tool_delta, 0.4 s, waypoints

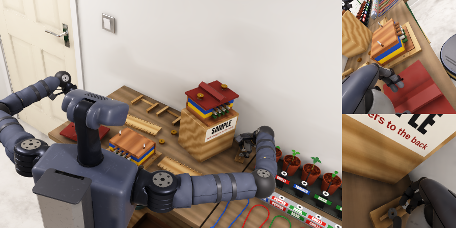R 404 1123 1211, 0 100 0, -23 0 97, 11, tips 17 28 106, 18 66 108, 7 44 74, -10 40 66, -21 39 60. L -324 1078 1308, 0 100 0, -91 0 41, 43, tips 15 -18 124, 24 -76 125, 6 -76 125, -10 -40 66, -21 -39 60. Base. Camera 1153, 4 61 79, 100 -7 0

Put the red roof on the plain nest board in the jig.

R500500500500500500501t500499500i500500500m500500500r500500500l501500500 L499501532499499500500t500500500i500501500m500501500r500500499l500500500
